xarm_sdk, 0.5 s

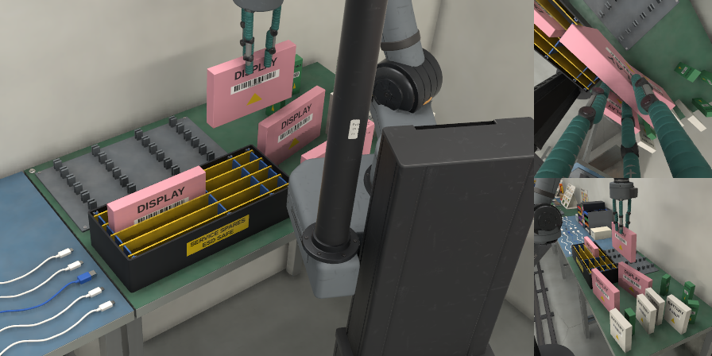R 481 191 290, 1 0 -100, 89 45 1, 38. Base. Camera -936 491 1187, 75 -18 -64, -19 -98 6
arm.set_servo_cartesian([480.8, 191.4, 290.0, 179.6, 0.4, 116.6])
arm.set_gripper_position(255)
base.move(0.0, 0.0, 0.0)

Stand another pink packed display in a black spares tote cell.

arm.set_servo_cartesian([362.3, 277.6, 290.0, 180.1, 0.2, 116.6])
arm.set_gripper_position(184)
